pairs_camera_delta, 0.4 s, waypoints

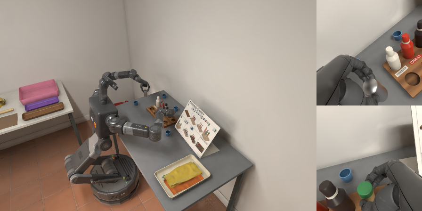R 108 61 1954, -5 12 99, 100 -7 6, 25, tips 15 27 124, 23 67 125, 6 68 125, -10 43 56, -22 42 50. L -132 -153 2101, 8 90 44, -95 20 -23, 28, tips 15 -25 124, 24 -67 125, 6 -67 125, -10 -43 56, -22 -42 51. Base. Camera 1281, -2 -81 -58

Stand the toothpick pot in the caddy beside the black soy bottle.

R: position x=+4 y=+2 z=+7 rotation rx=+0.1 ry=+0.2 rz=+0.0 grip=-15 thumb thumb_x=+2 thumb_y=+19 thumb_z=-6 index index_x=-1 index_y=-9 index_z=-2 middle middle_x=+0 middle_y=-9 middle_z=-3 ring ring_x=+0 ring_y=+0 ring_z=+0 little little_x=+1 little_y=+0 little_z=+0 | L: position x=+0 y=+0 z=+0 grip=-14 thumb thumb_x=+2 thumb_y=-20 thumb_z=-6 index index_x=-2 index_y=+11 index_z=-3 middle middle_x=+0 middle_y=+9 middle_z=-3 ring ring_x=+0 ring_y=+1 ring_z=+0 little little_x=+1 little_y=+0 little_z=+0 | base forward=+0 left=+1 turn_left=+0.1
